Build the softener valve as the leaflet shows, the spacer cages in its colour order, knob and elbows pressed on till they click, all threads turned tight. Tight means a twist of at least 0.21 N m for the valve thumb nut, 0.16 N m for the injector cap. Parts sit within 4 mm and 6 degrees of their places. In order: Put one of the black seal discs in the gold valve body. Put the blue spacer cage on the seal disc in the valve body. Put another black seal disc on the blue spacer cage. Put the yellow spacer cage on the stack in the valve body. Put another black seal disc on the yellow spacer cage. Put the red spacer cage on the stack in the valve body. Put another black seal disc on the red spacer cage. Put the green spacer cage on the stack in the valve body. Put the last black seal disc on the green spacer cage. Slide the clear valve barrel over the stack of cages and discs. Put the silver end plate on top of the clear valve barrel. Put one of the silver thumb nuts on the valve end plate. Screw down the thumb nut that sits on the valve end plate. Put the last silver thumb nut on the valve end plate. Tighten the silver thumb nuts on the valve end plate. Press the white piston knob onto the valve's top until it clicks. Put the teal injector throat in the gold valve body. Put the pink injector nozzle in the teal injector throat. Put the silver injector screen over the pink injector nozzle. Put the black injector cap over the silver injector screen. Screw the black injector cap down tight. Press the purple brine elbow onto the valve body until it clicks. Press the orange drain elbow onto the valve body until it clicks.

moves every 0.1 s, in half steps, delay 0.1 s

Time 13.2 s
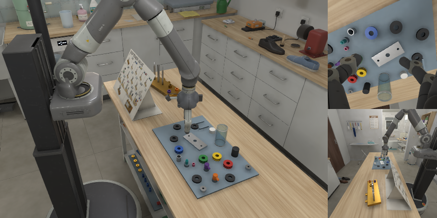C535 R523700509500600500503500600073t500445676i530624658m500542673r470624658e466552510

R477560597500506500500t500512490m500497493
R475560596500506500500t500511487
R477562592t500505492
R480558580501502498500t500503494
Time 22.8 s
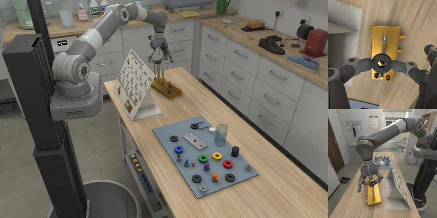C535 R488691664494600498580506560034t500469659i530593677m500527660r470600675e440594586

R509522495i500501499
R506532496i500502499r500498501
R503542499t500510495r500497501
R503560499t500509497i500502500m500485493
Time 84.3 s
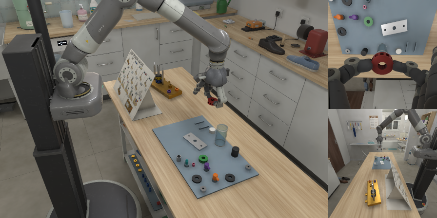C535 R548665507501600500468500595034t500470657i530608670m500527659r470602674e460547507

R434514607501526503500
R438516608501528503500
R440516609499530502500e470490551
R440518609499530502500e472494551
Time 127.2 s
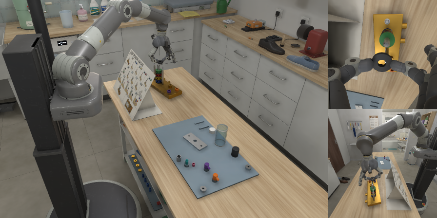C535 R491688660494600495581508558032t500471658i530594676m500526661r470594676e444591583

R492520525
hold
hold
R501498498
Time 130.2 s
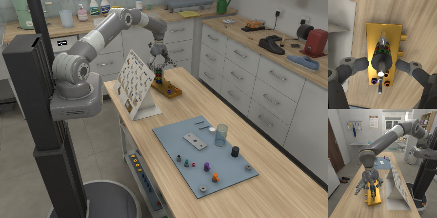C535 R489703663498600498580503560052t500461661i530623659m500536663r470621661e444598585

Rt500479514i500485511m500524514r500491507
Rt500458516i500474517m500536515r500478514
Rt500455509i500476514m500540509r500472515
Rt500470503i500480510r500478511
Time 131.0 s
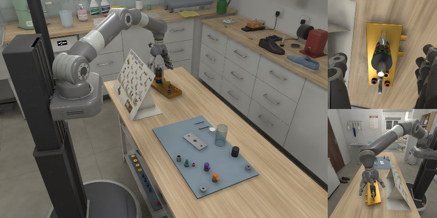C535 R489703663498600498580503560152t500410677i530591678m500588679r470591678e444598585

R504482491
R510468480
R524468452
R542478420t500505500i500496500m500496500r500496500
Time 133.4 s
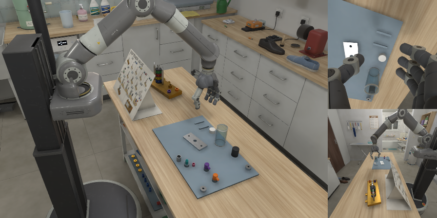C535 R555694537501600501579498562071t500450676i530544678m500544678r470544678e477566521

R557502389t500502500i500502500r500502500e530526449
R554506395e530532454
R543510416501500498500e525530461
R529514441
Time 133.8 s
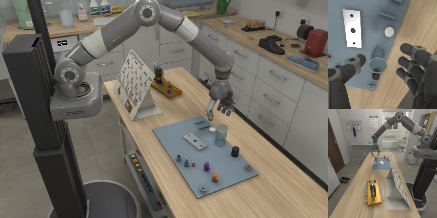C535 R567695514502600502579498562069t500453676i530545678m500545678r470545678e484572511

R514510471
hold
hold
hold
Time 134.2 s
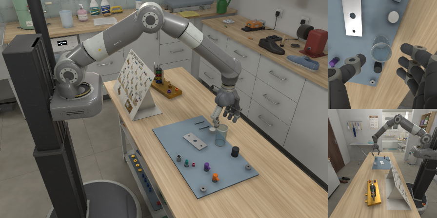C535 R570696508502600502579497562069t500453676i530545678m500545678r470545678e485574509

R501518498
R501538498
R500544500
R500536500
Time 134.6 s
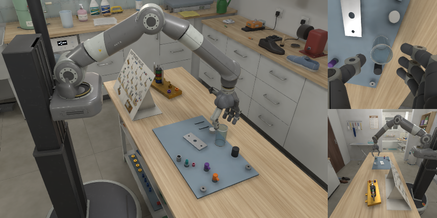C535 R570702508502600502579497562069t500453676i530545678m500545678r470545678e487578509

R498534499
R500530500
R500518500
R500504500
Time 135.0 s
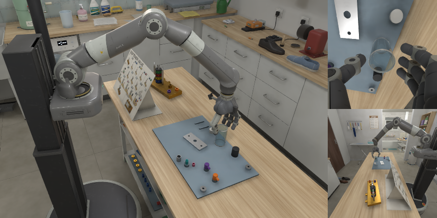C535 R570709508502600502579497562069t500453676i530545678m500545678r470545678e489581509

hold
R500500500t500504500i500496500m500496500r500496500
Rt500505500i500495500m500495500r500495500
Rm500495500
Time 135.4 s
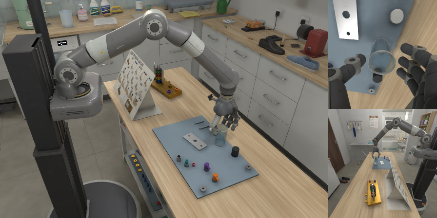C535 R570709508502600502579497562066t500454676i530544678m500544678r470544678e489581508

Rt500505500i500495500m500495500r500495500
Rt500505500i500495500m500495500r500495500
Rt500505500i500495500m500495500r500495500
Rt500505500i500495500m500495500r500495500
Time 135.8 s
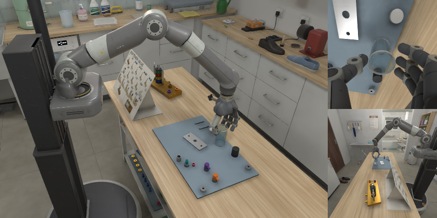C535 R570709508502600502579497562055t500459676i530538678m500538678r470538678e489581508

Rt500505500i500495500m500495500r500495500
Rt500499500i500495500m500499500r500495500
Ri500495500m500500499r500495500
Ri500495500r500495500
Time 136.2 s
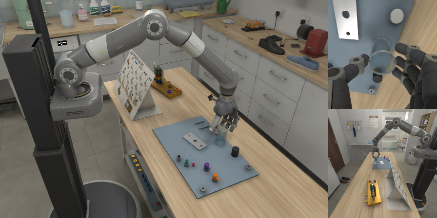C535 R570709508502600502579497562052t500460676i530532678m500536678r470532678e489581508

Ri500495500r500495500
Ri500495500r500495500
Ri500495500m500501500r500495500
Ri500495500r500495500
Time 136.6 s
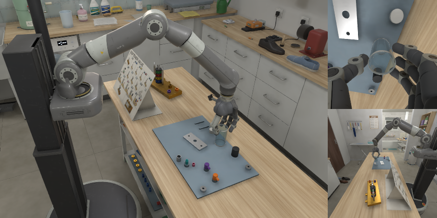C535 R570709508502600502579497562054t500459676i530527678m500537677r470527678e489581508

Ri500495500r500495500
Ri500495500r500495500
Ri500495500r500495500
Ri500495500r500495500
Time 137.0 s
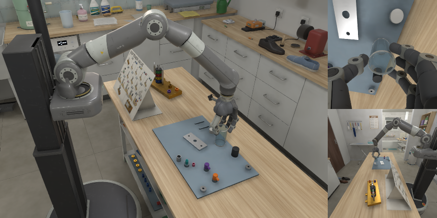C535 R570709508502600502579497562054t500459676i530521678m500537677r470521678e489581508

Ri500495500r500495500
Ri500499500r500501500
Rt500508499i500498499m500497500r500497499
Rt500516496i500495497m500493499r500494497
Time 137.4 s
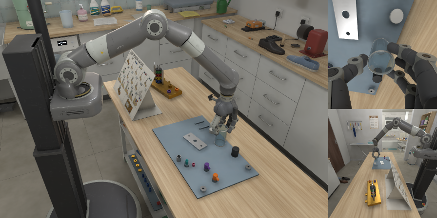C535 R570709508502600502579497562054t500459676i530518678m500537677r470519678e489581508

Rt500521494i500491496m500490498r500490496
R500498500t500519495
R500486500i500490497m500490498r500488496
R500472500
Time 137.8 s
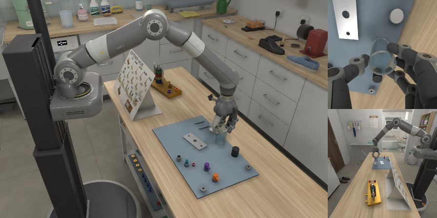C535 R570708508502600502579497562049t500463675i530517677m500535677r470518678e489581508

R500466500
R498470499t500518496
R500482500
hold
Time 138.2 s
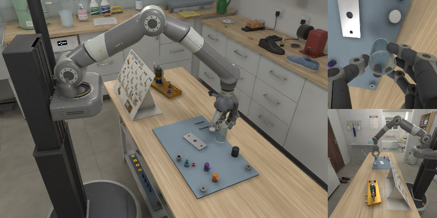C535 R570702508502600502579497562049t500462675i530517677m500535677r470518678e487577508

hold
hold
hold
R486490524
R472482553
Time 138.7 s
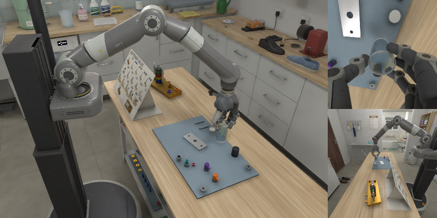C535 R570702508502600502579497562049t500462675i530516677m500535677r470518678e486576509

R457472582
R449466598
R445462607
R444462609
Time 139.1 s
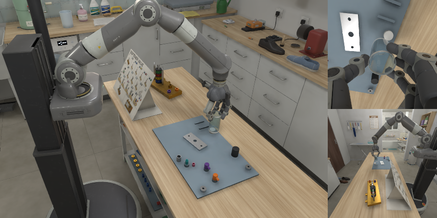C535 R560696527503600502579497562049t500462675i530516677m500535677r470518678e478566519

R444462609
R445464607
R444464609
R443462611
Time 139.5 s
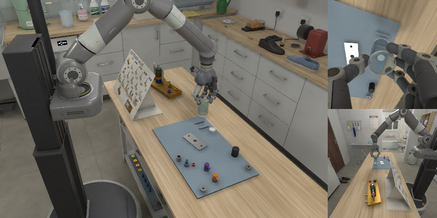C535 R546686554503600502579497562049t500462675i530516677m500535677r470518678e468559530

R443462611499502502500
R444462609
R444464609
R444464609
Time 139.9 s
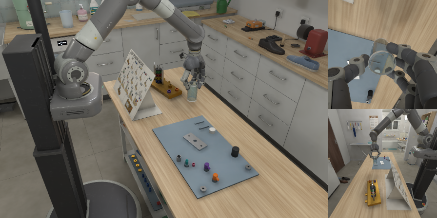C535 R535679576502600501579497561049t500462675i530516677m500535677r470518678e458555539

R444464609502500501500e460494544
R444462609
R444462609
R444464609
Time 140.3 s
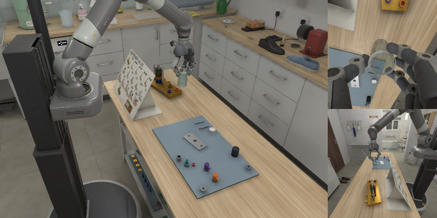C535 R522671600502600502579497561049t500462675i530516677m500535677r470518678e450554549

R444464609500502500500
R444464609
R442466608
R442468608
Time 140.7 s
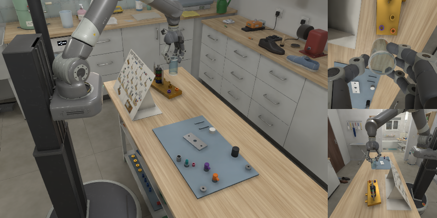C535 R510663624503600502580497560049t500462675i530516677m500535677r470518678e444557558

R443472611
R443482611
R444500609
R447520602
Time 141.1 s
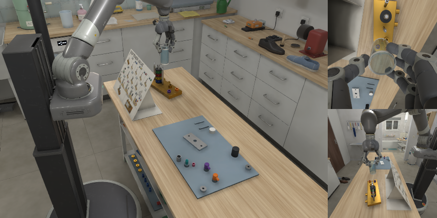C535 R497658649502600501580497560049t500462675i530516677m500535677r470518678e440567570

R464546572
R481562540
R494562515
R499552502
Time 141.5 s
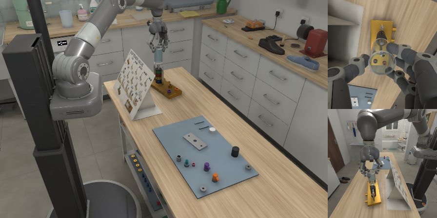C535 R489669663502600501580498560049t500462675i530516677m500535677r470518678e440578578

R501530498
hold
hold
hold
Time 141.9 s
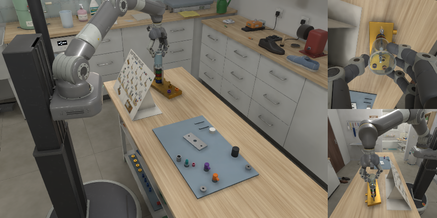C535 R489674663502600502580497560049t500462675i530516677m500535677r470518678e440579579

R501512498
R503526499
R503542499
R500554500
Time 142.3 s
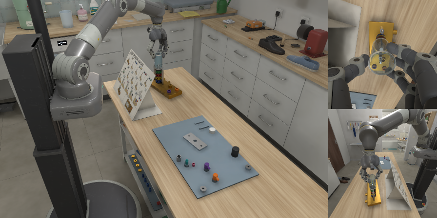C535 R490678662503600502580497560049t500462675i530516677m500535677r470518678e441581579

R498566499
R500574500
R500574500
R500566500
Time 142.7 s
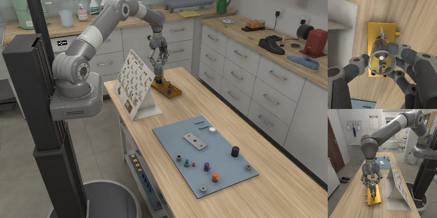C535 R490694663502600502580497560049t500462675i530516677m500535677r470518678e443588582

R501550498
R501532498
R501514498
R500502500i500492497m500490498
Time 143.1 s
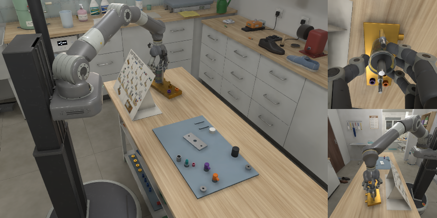C535 R490704663502600502580497560049t500462675i530516677m500535677r470518678e444592583

hold
R500500500
Rt500514497i500494499m500493499r500492498
Rt500505499i500498499m500498499r500497499
R500498500t500499500i500501500m500501500r500501500
Rt500498500i500502500m500502500r500502500
Rt500497500i500503500m500503500r500503500
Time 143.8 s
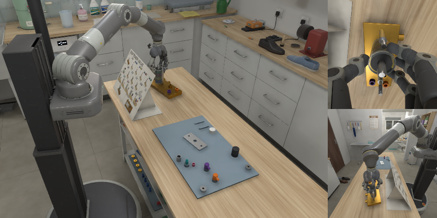C535 R490703663503600502580497560054t500460676i530519678m500537677r470520678e444592583

Rt500496500i500504500m500504500r500504500
R501494498t500487500i500520500m500512501r500520500
R501474498i500529500r500524500
R501452492t500492500i500523500m500506500r500521500
R508436471t500499500i500512500m500499500
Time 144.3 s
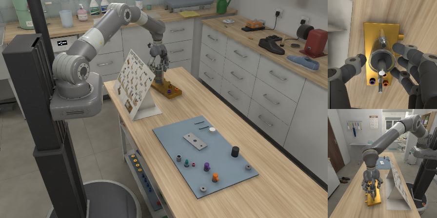C535 R490700662503600502580497560074t500450676i530539678m500547678r470539678e443588582

R517434444t500505500i500501500m500496500r500503500
R527452414t500504500i500497500m500499500r500498500
R534476393i500499500m500498500r500499500
R537498385t500505500i500497500m500497500r500497500
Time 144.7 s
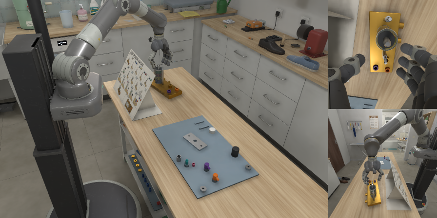C535 R494688648503600503580496560069t500452676i530544678m500545678r470544678e444571571

R537510385t500502500i500501500m500499500r500501500
R535518385497502501500t500501500r500501500e515462454
R535522385i500501500r500501500e518470457
R537524385e523476455
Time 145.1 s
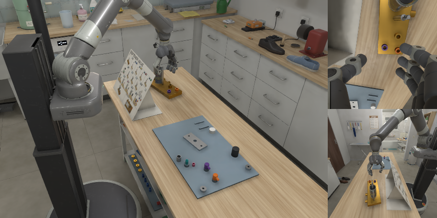C535 R502691622503600502580497560066t500454676i530544678m500544678r470544678e448562560

R537524383e527480455
R537524383e528484453
R537524385499500502500
R535526385
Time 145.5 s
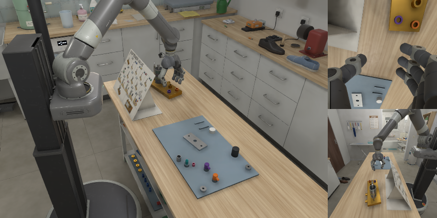C535 R511696597502600502580497560066t500454676i530544678m500544678r470544678e455558549

R536524387497500501500
R535524385
R535526385
R537526385499502502500
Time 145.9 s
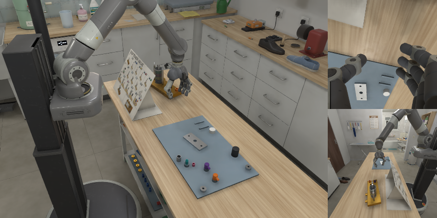C535 R519702571501600501580498560066t500454676i530544678m500544678r470544678e463558538

R537526385
R537524385
R535524385
R535526385
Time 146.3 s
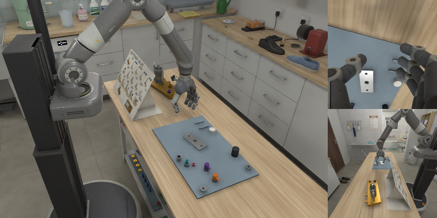C535 R527707546500600501581499559066t500454676i530544678m500544678r470544678e471560525

R536528387
R537530390498500499500
R533530395
R525528417
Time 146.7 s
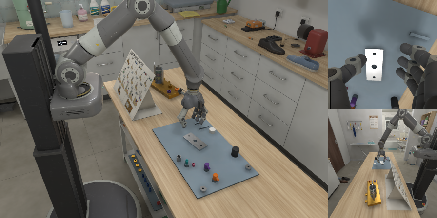C535 R535714521500600500581500559066t500454676i530544678m500544678r470544678e479565512

R517526444
R507516473
R503504493
hold
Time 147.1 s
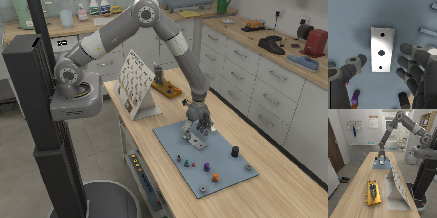C535 R538719511500600501581499559066t500454676i530544678m500544678r470544678e481568507

hold
R500522500
R500544500
R500548500
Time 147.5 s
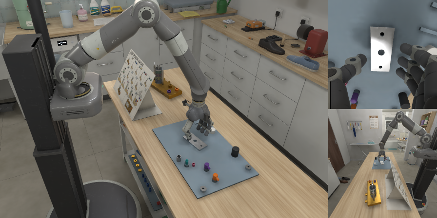C535 R538722511500600500581500559066t500454676i530544678m500544678r470544678e484572508

R500536500
R498520499500500500500
hold
hold
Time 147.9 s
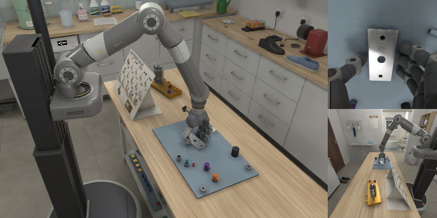C535 R538728511500600500581500559066t500454676i530544678m500544678r470544678e486575508

Rt500505500i500495500m500495500r500495500
hold
Ri500495500m500495500r500495500
Rt500505500i500495500m500495500r500495500
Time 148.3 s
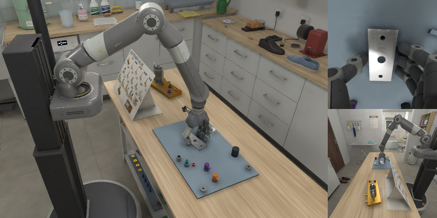C535 R538728511500600500581500559058t500458676i530540678m500540678r470540678e486575508

Rt500505500i500495500m500495500r500495500
Rt500505500i500495500m500495500r500495500
Rt500499500i500495500m500495500r500495500
Ri500499500m500499500r500494500
Rt500506499i500497499m500497499r500498499
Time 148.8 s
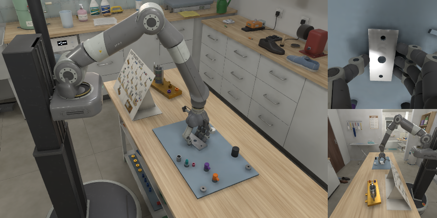C535 R538728511500600500581500559053t500459676i530535678m500535678r470535678e486575508

Rt500518496i500493498m500493498r500494498
Rt500528492i500488497m500488497r500489497
Rt500530491i500486497m500486497r500486497
Rt500529491i500485497m500485497
Rt500526492
Rt500517495r500489498
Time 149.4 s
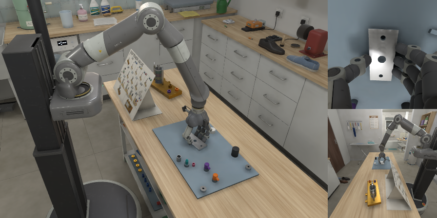C535 R538727511500600500581500559032t500473673i530528677m500528677r470528676e485574508

Rt500516495
R500504500
R500490500t500518494i500491498m500491498r500492498
R500476500
